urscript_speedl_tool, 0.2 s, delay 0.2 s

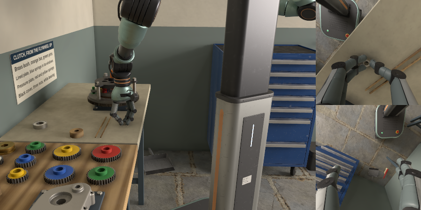R 420 228 1572, 0 100 0, -88 0 -48, 126, tips 0 -75 146, 12 74 147, -12 74 147. L -132 439 1080, 0 100 0, -77 0 -64, 4, tips 0 10 143, 12 -11 145, -12 -11 145. Base. Camera 455, 0 32 95, 100 -1 0

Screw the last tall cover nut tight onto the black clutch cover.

speedl(in_tool([0.000, 0.000, 0.000, 0.00, 0.00, 0.00]), a=5) # right
rq_move(0) # right
set_thumb([0.000, 0.000, 0.000]) # right
set_index([0.000, 0.000, 0.000]) # right
set_middle([0.000, 0.000, 0.000]) # right
speedl(in_tool([-0.026, 0.000, -0.055, 0.01, 0.01, -0.09]), a=5) # left
rq_move(255) # left
set_thumb([0.000, 0.000, 0.000]) # left
set_index([0.000, 0.000, 0.000]) # left
set_middle([0.000, 0.000, 0.000]) # left
set_base([0.000, 0.000, 0.00])
